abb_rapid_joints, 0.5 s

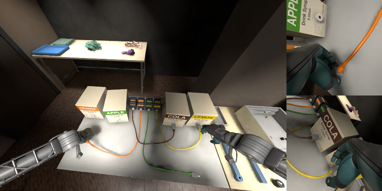R joints 54 94 -73 130 54 -42 23, 436 -370 180, 8 -19 -98, 91 42 -1, 41, tips 16 19 124, 23 75 125, 6 75 125, -10 40 66. L joints 42 77 -70 121 39 -62 12, 435 385 84, -4 54 -84, -80 49 35, 20, tips 16 -30 124, 24 -65 125, 7 -65 125, -10 -43 56. Torso joints 422. Base. Camera 238 1 763, 66 1 -75, 2 -100 0
T_ROB_R: MoveAbsJ [53.7,94.2,-73.1,130.2,53.6,-42.1,23.2], vmax, fine, tool0;
T_ROB_R: g_MoveTo 40.8;
T_ROB_R: Set_thumb [15.6,19.1,124.0];
T_ROB_R: Set_index [23.5,75.2,125.4];
T_ROB_R: Set_middle [6.2,74.6,125.0];
T_ROB_R: Set_ring [-10.1,40.5,65.8];
T_ROB_L: MoveAbsJ [42.0,76.9,-69.6,120.7,39.1,-62.0,12.2], vmax, fine, tool0;
T_ROB_L: g_MoveTo 20.1;
T_ROB_L: Set_thumb [15.7,-29.6,123.7];
T_ROB_L: Set_index [24.3,-64.8,125.1];
T_ROB_L: Set_middle [7.1,-64.7,125.0];
T_ROB_L: Set_ring [-10.1,-43.0,55.8];
Set_torso [422.0];
Set_base [0.0,0.0,0.0];

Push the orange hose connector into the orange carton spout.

T_ROB_R: g_MoveTo 40.7;
T_ROB_R: Set_thumb [15.7,19.0,124.0];
T_ROB_R: Set_index [23.6,75.2,125.5];
T_ROB_R: Set_middle [6.2,74.5,125.0];
T_ROB_R: Set_ring [-10.2,41.1,65.0];
T_ROB_L: MoveAbsJ [45.3,75.8,-69.1,109.8,56.1,-49.0,-22.9], vmax, fine, tool0;
T_ROB_L: g_MoveTo 5.3;
T_ROB_L: Set_thumb [17.9,-55.3,113.6];
T_ROB_L: Set_index [21.8,-51.1,120.4];
T_ROB_L: Set_middle [6.0,-50.8,119.2];
T_ROB_L: Set_ring [-10.0,-42.6,56.1];
